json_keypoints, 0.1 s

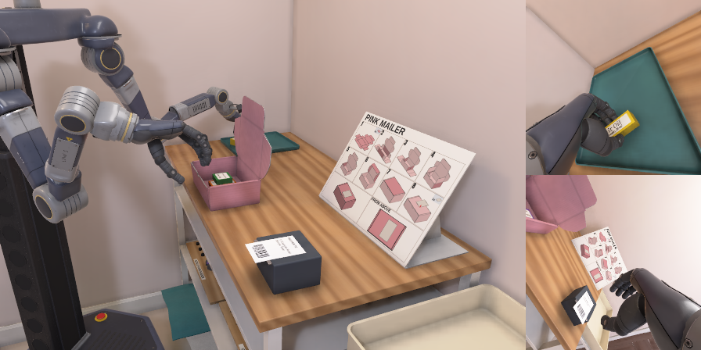R 551 -216 1107, 57 0 -82, 53 76 37, 47, tips 15 16 124, 21 78 126, 4 78 126, -13 78 122, -28 81 109. L 381 671 881, 0 0 -100, -50 -86 1, 23, tips 16 -27 124, 21 -65 126, 4 -64 125, -13 -63 122, -28 -61 109. Base. Camera 895 -950 1419, -23 90 -38, 97 25 0
{"right": {"points": [482.1, -216.1, 1205.7, 533.4, -241.6, 1095.1, 568.6, -190.6, 1119.9], "thumb": [14.6, 16.1, 124.4], "index": [20.6, 78.0, 125.9], "middle": [3.5, 77.7, 125.6], "ring": [-12.5, 78.3, 121.6], "little": [-27.6, 80.5, 109.0]}, "left": {"points": [381.6, 671.3, 1000.9, 370.5, 652.4, 881.1, 391.9, 689.2, 880.8], "thumb": [15.8, -27.1, 124.3], "index": [20.7, -65.0, 125.7], "middle": [3.5, -64.5, 124.7], "ring": [-12.9, -63.5, 121.7], "little": [-27.6, -61.4, 109.4]}, "base": [0.0, 0.0, 0.000]}

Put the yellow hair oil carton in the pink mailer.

{"right": {"points": [482.0, -216.4, 1205.8, 533.3, -241.7, 1095.2, 568.5, -190.7, 1120.0], "thumb": [14.6, 16.2, 124.4], "index": [20.5, 78.2, 125.9], "middle": [3.6, 77.8, 125.5], "little": [-27.6, 80.3, 108.8]}, "left": {"points": [381.1, 669.8, 1025.7, 373.8, 657.3, 905.8, 387.8, 681.4, 905.7], "thumb": [16.6, -49.2, 117.6], "index": [20.1, -52.1, 121.7], "middle": [3.8, -59.1, 122.4], "ring": [-11.8, -59.7, 120.8], "little": [-27.7, -62.0, 109.4]}, "base": [0.0, -0.1, 0.000]}
